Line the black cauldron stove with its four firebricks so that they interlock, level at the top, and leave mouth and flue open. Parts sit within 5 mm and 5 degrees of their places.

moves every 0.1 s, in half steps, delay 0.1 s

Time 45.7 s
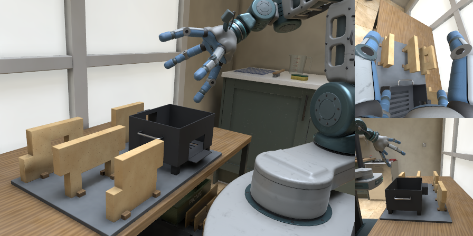C517 R506521435424556467460499592160t500407658i593500658m500593658r407500658e588468408

hold
R500494500
R500480500e500482500
R500464500e500464500
R500452500e500454500
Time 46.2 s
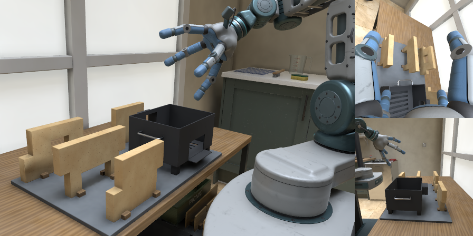C517 R506517435424556468460499592160t500407658i593500658m500593658r407500658e588465408

R500448500e500456500
R500452500e500456500
R499460499e500456500
R499472499e499458501
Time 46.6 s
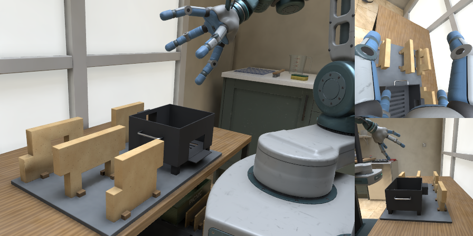C517 R506507435424556468460499592160t500407658i593500658m500593658r407500658e588455408

R500486500e499476501
hold
hold
hold
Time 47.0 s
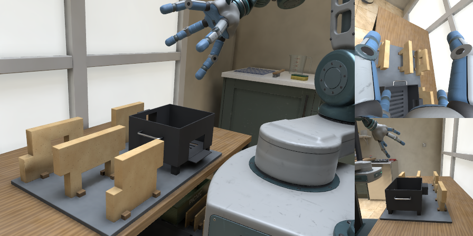C517 R506506435424556467460499592160t500407658i593500658m500593658r407500658e588452409

hold
R466514504491514489500t500507500i493500500m500493500r507500500
R428532506482532478500t500512500i488500500m500488500r512500500
R396546508475546471500t500511500
R383552510472556468500t500511499i489500499m500489499r511500499
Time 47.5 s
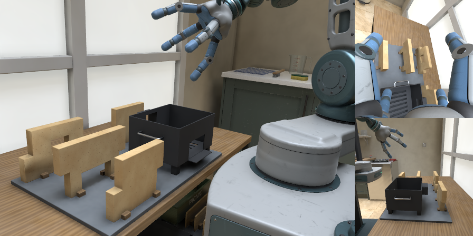C517 R496510436426562473474510596150t500416658i585500658m500585658r415500658e584452408

R376556512472562471500t500511500i489500500m500489500r511500500
R373556512474564472500t500511500i489500500m500489500r511500500
R373556512475566477500t500512500i488500500m500488500r512500500
R373556512477570481500t500511500i489500500m500489500r511500500
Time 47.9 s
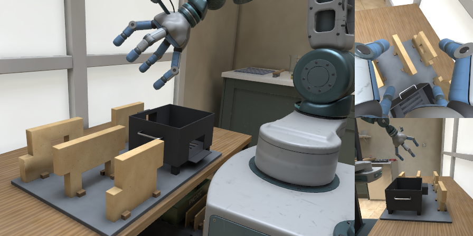C517 R471522439433573490520531593124t500429658i572500658m500572658r428500658e570452414

R372556510481572485500t500511500i489500500m500489500r511500500
R372556510481572488500t500505500i489500500m500489500r511500500e373522517
R372558510483572492500t500505500i496500500m500496500r504500500
R374558510486572498500t500504500i495500500m500496500r504500500
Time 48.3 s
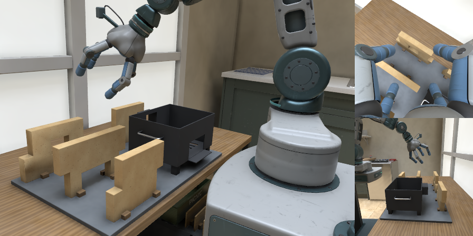C517 R445535442441580509564540565101t500440658i560500658m500560658r440500658e544456418

R386550507490566502500i495500500m500495500r505500500e368540491
R407540505492554503500t500513498i480500497m500479497r521500497e391544487
R449524504496532504500t500505499i493500499m500493499r507500499e438528490
Rt500498500i503500500m500502500r498500500
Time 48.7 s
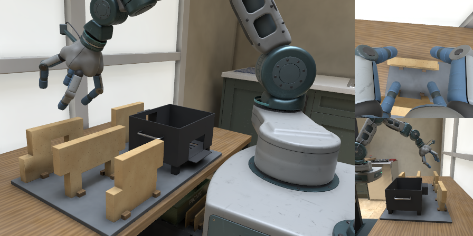C517 R424544444449582525585543530080t500449657i549500657m500549657r451500657e522463417

Ri509500501m500509501r491500501
hold
hold
R493508502493502487500t500512500i488500500m500488500r512500500
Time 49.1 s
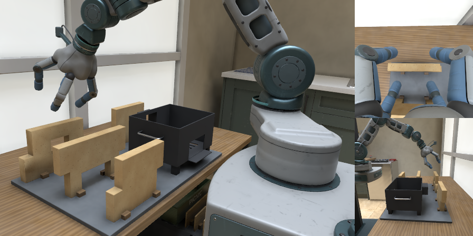C517 R423545444449582527585544528091t500444657i555500657m500555657r445500657e521463416

R490516504487502473500i488500500m500488500r512500500
R482526505479500461500t500512500i488500500m500488500r512500500
R480534506475498451500t500504499i494500499m500493499r507500499
R480540506472498448500t500514496i478500493m500478493r522500493
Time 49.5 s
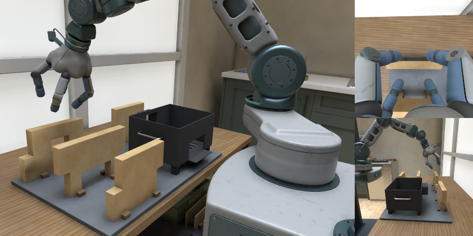C517 R421549444467593517593528524068t500457657i544500658m500543658r457500658e507469420

R480546506473500450500t500505499i492500498m500492498r508500498
R489550506481500462500t500514497i480500494m500480494r520500494
R496554504488500478500t500495502i509500503m500510503r490500503
R500552503t500494502
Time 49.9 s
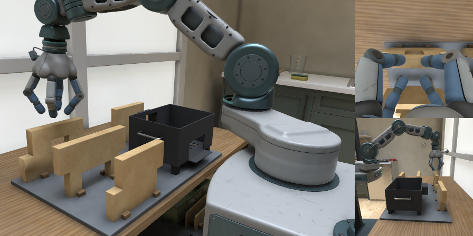C517 R418559445498600501598502522040t500468655i528500653m500527653r473500653e487481425

R501544501i513500504
R500526500
R500508500m500502501r498500501
hold
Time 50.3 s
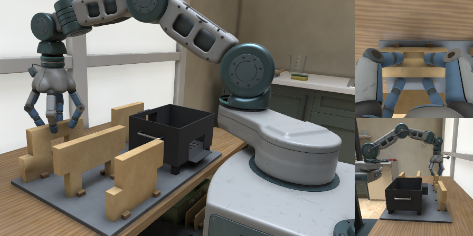C517 R418567445500600500598500522061t500460657i540500657m500540657r460500657e486484426

hold
R501500501t500505500i495500500m500494500r506500500
R501502501t500511500i488500500m500488500r512500500
R500504500501500499500t500511500m500488500r512500500
Rt500512500i488500500m500488500r512500500
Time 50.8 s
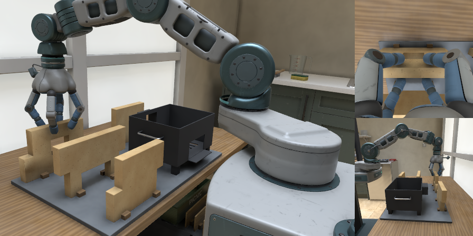C517 R419567445500600500598500522048t500467657i533500657m500533658r466500658e486484425

Rt500503499i495500498m500494498r506500498
Rt500513494i479500490m500478489r522500489
Rt500524486i464500477m500462476r537500476
R500496500t500529483i458500471m500457470r543500470
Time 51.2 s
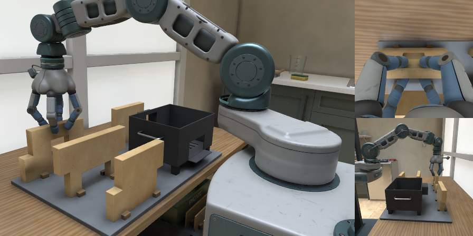C517 R419567445500600501598500522036t500473656i527500657m500527657r473500657e485484425

R500474500t500527484
R503446503
R524412512500496503500e538462503
R550388523502494504500e565448507
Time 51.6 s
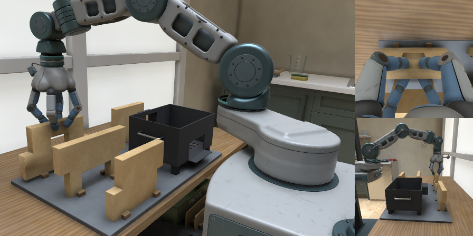C517 R419562445500600501598500522033t500474655i526500656m500526656r474500656e488480425

R574384535503490506500
R583390538504488507500
R587396539504488507500
R589398540504488507500
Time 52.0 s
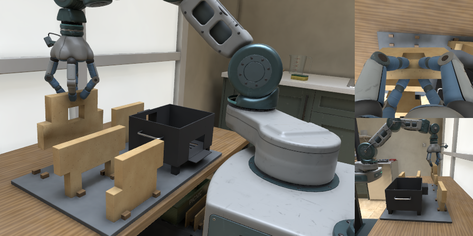C517 R434541453496600503596503529033t500474655i526500656m500526656r474500656e507467427

R596408544504486504500
R603424548501486501500
R612450554500484497500
R619472558498484496500
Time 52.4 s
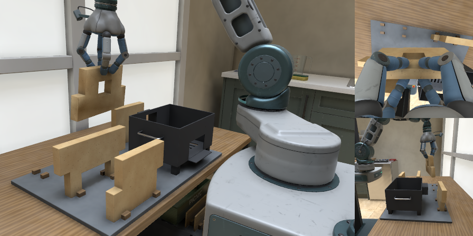C517 R454524462492600504592505539033t500474655i526500656m500526656r474500656e526459428

R622486558498484493500
R620490556497484492500e568496515
R615494554497484492500
R605498550497484494500
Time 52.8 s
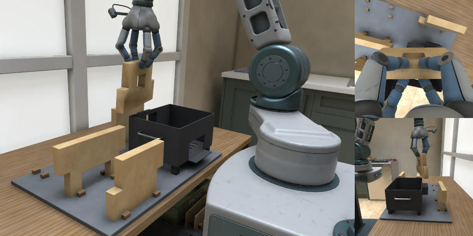C517 R479523474497600502587502550033t500474655i526500656m500526656r474500656e541457431

R582502539497488494500
R557504527498492496500
R529502513
R510496504
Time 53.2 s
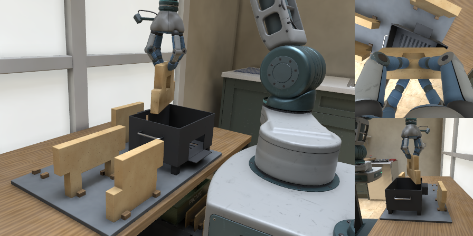C517 R495525482500600500583500556033t500474655i526500656m500526656r474500656e547457432

hold
hold
hold
hold
R500492497
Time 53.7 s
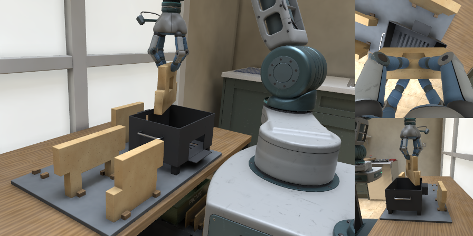C517 R495525482500600500583500556033t500474655i526500656m500526656r474500656e547457432

hold
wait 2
R500504497
R500520497500500497500
R499532499
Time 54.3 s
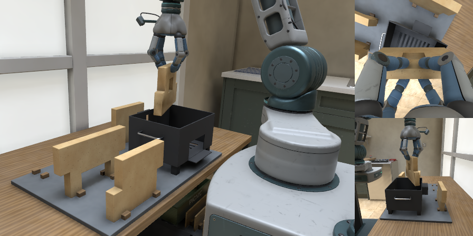C517 R495528482501600500583499556033t500474655i526500656m500526656r474500656e546457432

R496540502501506499500
R487544507501518501500
R476548516500532500500
R467550521500540500500
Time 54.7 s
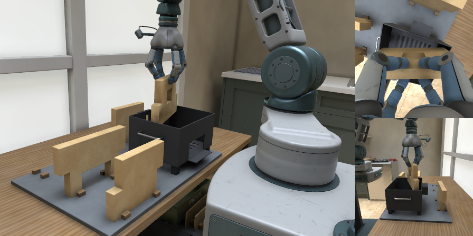C517 R492538484502600500589499546033t500474655i526500656m500526656r474500656e543459435

R465552522501540501500t500525485
R472548518501532501500
R478544512501524501500
R487538507e489520514
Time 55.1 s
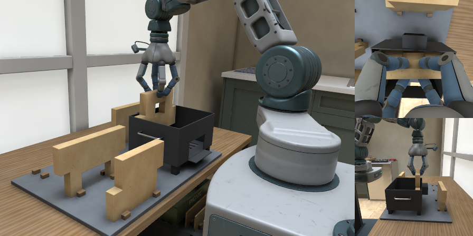C517 R486550488502600500597498523033t500474655i526500656m500526656r474500656e535464440

R494532503503504503500
R501524499
R501518499
R499510499
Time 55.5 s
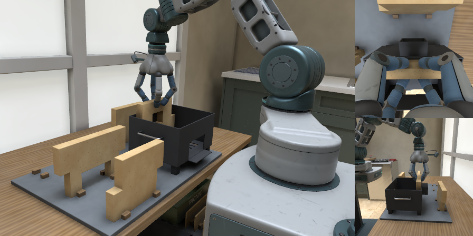C517 R485558488501600501598499521033t500474655i526500656m500526656r474500656e534467442

R501504499
R501498499
R501494499501500501500
hold
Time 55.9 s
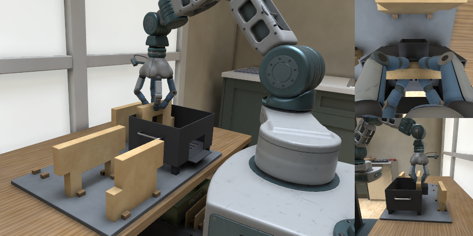C517 R485559488500600501598499522033t500474655i526500656m500526656r474500656e534467442

hold
hold
R500500500t500513494i478500489m500477488r523500488
R500498500t500499500i499500500m500501500r500500501
Rt500498500i502500500m500502500r498500500
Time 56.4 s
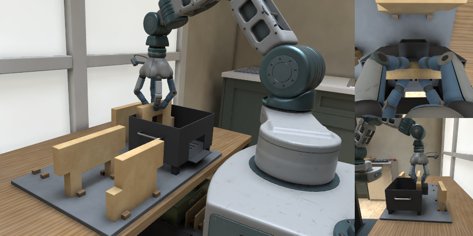C517 R485559488500600502598500522035t500473655i527500656m500527656r473500656e534467442

R501492499t500496500i504500500m500504500r496500500
R501476499t500489501i511500500m500512500r488500500
R499454499503500503500t500474501i526500500m500527500r473500500
R483434503514500514500t500473501i532500499m500526500r474500500
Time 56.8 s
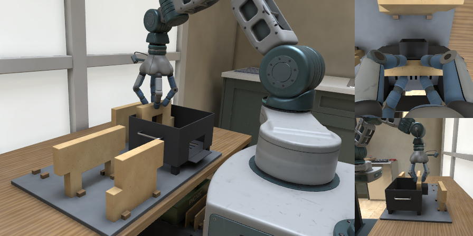C517 R485554488499600502598500522060t500460657i538500657m500539657r461500657e536465440

R465428508530500526500t500484500i519500500m500517500r483500500
R447442513548500537500t500495500i507500500
R434468514558500544500i499500501
R432494516562500548500i498500501
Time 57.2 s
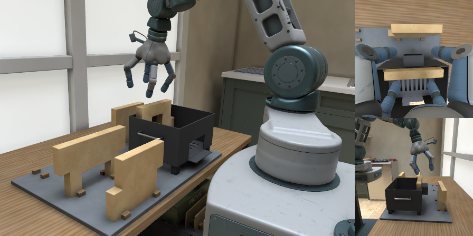C517 R474543492476592532596517524093t500444657i557500657m500556657r445500657e544458430

R435512516558500547500
R449518513548498540500
R462518508535498527500
R482512505519500515500e486518498
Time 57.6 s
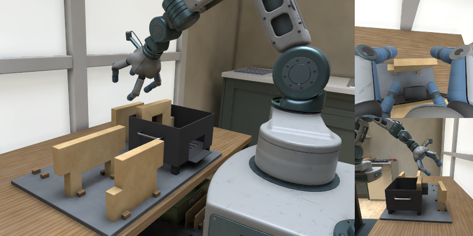C517 R463544495453566559588533533093t500444657i556500658m500556657r444500657e542459426

R492506500509500505500
hold
hold
hold
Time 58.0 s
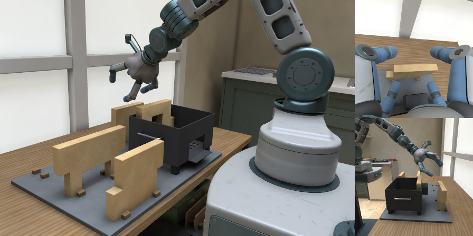C517 R461545495452563561588534535093t500444657i556500658m500556657r444500657e541461425

hold
hold
R501502501
hold
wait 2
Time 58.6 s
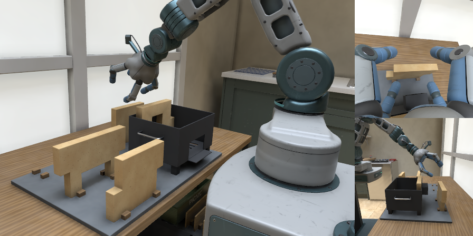C517 R462545495452563561588534535093t500444657i556500658m500556657r444500657e541461426

R496506507487500490500t500506501i494500500m500494501r506500501
R493512516474500481500t500512501i488500500m500488501r512500501
R488516524462500470500t500512500i488500500m500488500r512500500
R488520527454500464500t500504500i497500500m500497500r503500500
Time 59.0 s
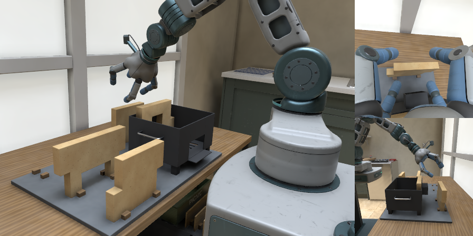C517 R461547497458574553591529531078t500452658i549500658m500549658r451500658e538462430

R485522530451500462500t500510498i485500497m500486497r515500497
R487524531450500460500t500504500i495500500m500495500r505500500
R487528529450500460500t500511497i482500495m500483495r518500495
R488534527452500463500t500499500i500500501m500500501r500500501
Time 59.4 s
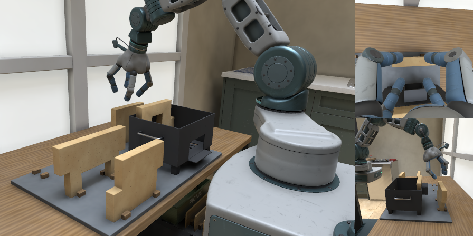C517 R459553503482596522596512523059t500460657i539500657m500539657r462500657e520473445

R493544521465500473500t500498501i503500501m500503501r496500501
R499550516480500484500
R502548507491502492500
R500542503
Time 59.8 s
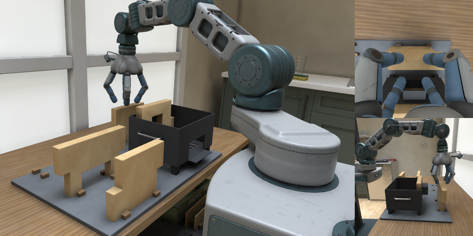C517 R458562506500600500597500522061t500459658i539500657m500539657r460500657e507487455

R500526500
R501510501
R501500501
hold
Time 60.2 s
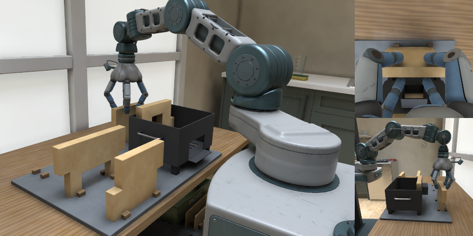C517 R458567506500600500598500522062t500459658i540500657m500540657r459500657e507488455

hold
hold
R500502500t500506500i494500500m500494500r506500500
Rt500512500i488500500m500488500r512500500
R500502500t500513500i488500500r512500500
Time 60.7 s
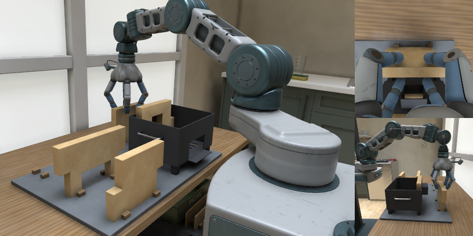C517 R458567506500600500598500521057t500462658i537500657m500538657r462500658e507488455

Rt500512500i488500500m500488500r512500500
Rt500505498i492500497m500492497r508500497
Rt500515492i476500488m500477488r523500488
Rt500520488i469500481m500470482r531500482
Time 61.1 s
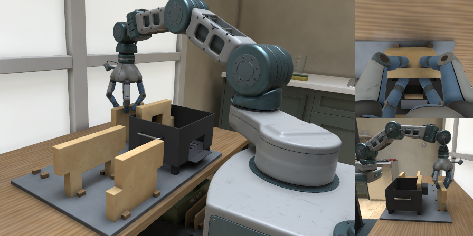C517 R457567506500600500598500522038t500472658i528500658m500528657r471500658e507489455

R500496500r529500483
R500476500
R501448501501498501500t500521489i467500480m500468480r533500480
R506410500504494504500t500524487i463500476m500464477r536500477e521466490
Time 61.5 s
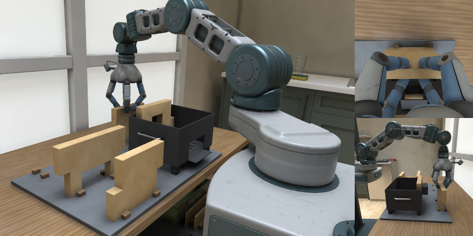C517 R458566506501600500598499522034t500474656i527500656m500527656r473500656e507487454

R513378495507492507500t500526485i460500472m500460473r540500473e535450481
R518364495512488508500
R522362494513484510500
R525366491516482510500
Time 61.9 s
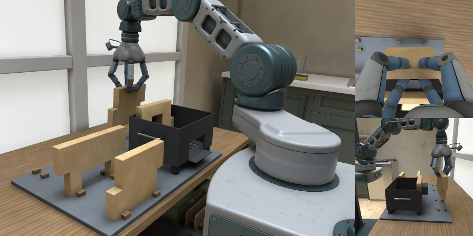C517 R460542506495600506596503529033t500474656i526500656m500526656r474500656e515475449

R532370492514478508500
R549394489511464503500
R566424488508450497500
R579456487505442491500
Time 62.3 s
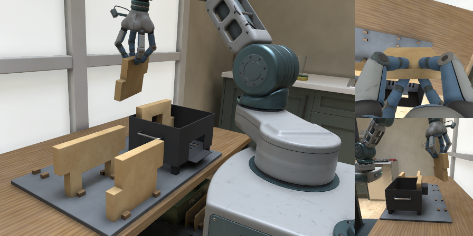C517 R468519504489599513587503549033t500474656i526500656m500526656r474500656e525465442

R580476488503442491500
R576492487500440489500
R578494488500440489500
R578494488498440490500e556490493
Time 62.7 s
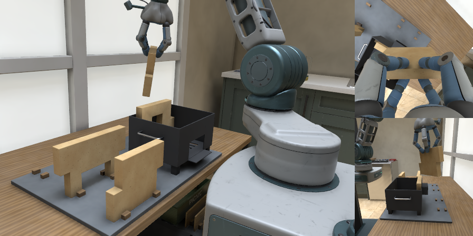C517 R485516502491599511559497581033t500474656i526500656m500526656r474500656e537460439

R577494485498442490500e558494494
R579496487497442492500e554492493
R579496487497440492500
R576504487497442492500
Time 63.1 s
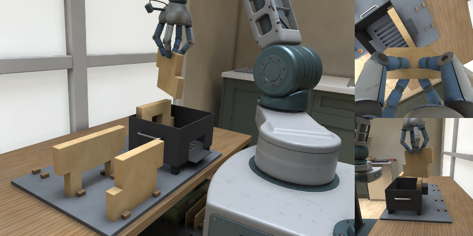C517 R501516500494600506519495598033t500474656i526500656m500526656r474500656e549458437

R572512488496446493500
R558514489496456496500
R541512492497468497500
R520506494499482499500
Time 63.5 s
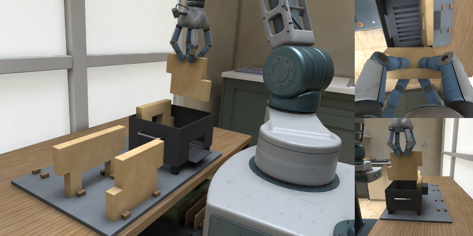C517 R514520498497600502483497599033t500474656i526500656m500526656r474500656e556457435

hold
hold
hold
hold
